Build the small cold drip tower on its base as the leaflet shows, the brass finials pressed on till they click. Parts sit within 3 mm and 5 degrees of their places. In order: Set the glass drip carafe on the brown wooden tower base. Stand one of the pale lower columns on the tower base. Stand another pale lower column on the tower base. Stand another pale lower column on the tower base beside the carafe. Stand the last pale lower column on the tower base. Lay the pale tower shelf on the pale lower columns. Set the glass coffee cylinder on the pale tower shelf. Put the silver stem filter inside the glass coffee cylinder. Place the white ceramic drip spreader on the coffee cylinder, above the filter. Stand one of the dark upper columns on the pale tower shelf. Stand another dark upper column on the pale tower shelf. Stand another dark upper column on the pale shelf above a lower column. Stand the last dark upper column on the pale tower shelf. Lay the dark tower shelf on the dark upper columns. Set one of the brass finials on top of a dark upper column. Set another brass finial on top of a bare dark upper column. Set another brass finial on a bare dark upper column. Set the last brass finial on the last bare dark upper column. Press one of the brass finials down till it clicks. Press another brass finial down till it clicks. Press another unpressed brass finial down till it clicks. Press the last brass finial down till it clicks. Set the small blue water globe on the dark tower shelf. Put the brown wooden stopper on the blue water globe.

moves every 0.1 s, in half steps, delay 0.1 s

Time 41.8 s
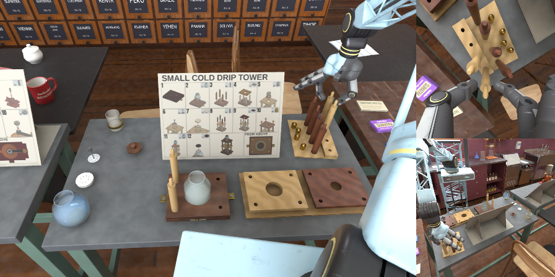C545 R615655456500600500419500559033t500471675i530625657m500527678r470624657e603521361

hold
Rm500496500
Rt500503500m500496500
Rt500503500m500496500
Rt500503500m500496500
Rt500503501m500496500
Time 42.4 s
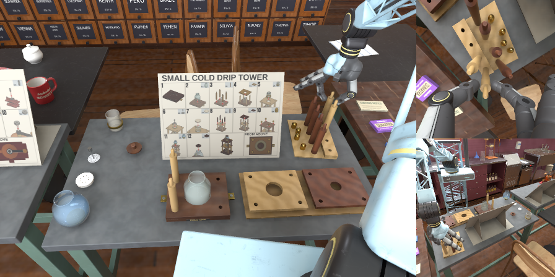C545 R615655456500600500419500559021t500476675i530625657m500520678r470624657e603521361

Rt500499501m500499500
Rt500507497i500498502m500487495r500499501
Rt500516493i500495505m500475488r500495504
Rt500523490i500491508m500467483r500491507
R500496500t500521491i500491507r500492506
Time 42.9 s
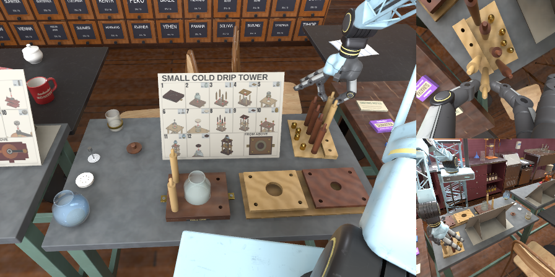C545 R615655456500600500419500559017t500478675i530623659m500517677r470623659e603521361

R500478500t500522491i500492506m500468484r500492506
R500456500t500521491i500492506r500492505
R500430498i500492505r500492505
R500410498i500492505r500492505
R500396500i500495503r500492505e494454469
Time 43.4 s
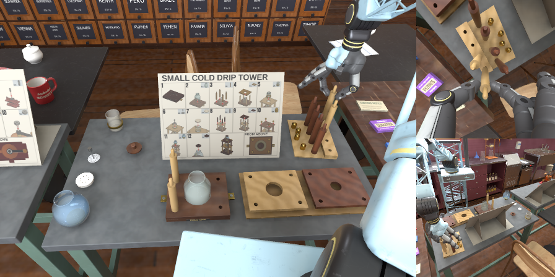C545 R615644456500600500420500559015t500479675i530608670m500517677r470608669e601513357

R500392500i500494503r500492505
R497394496r500491504
R490400490
R468418471i500495502r500495502
R448442453
